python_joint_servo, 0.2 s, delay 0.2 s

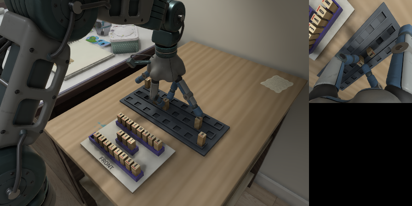R joints 31 -36 33 83 0 63 5, 648 -45 54, 0 0 -100, 100 0 0, 19, tips 0 -19 158, 124 0 139, 0 19 158, -124 0 139. Torso joints 459. Base. Camera 236 -398 499, 54 53 -65, 68 -73 -3
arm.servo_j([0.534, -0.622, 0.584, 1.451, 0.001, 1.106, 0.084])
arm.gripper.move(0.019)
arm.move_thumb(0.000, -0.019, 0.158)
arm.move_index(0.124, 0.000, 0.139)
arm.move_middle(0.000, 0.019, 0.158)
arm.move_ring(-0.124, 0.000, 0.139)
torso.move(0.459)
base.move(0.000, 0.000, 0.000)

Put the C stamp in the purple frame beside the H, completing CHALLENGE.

arm.gripper.move(0.000)
arm.move_thumb(0.000, -0.012, 0.156)
arm.move_index(0.124, 0.000, 0.138)
arm.move_middle(0.000, 0.011, 0.155)
arm.move_ring(-0.123, 0.000, 0.138)
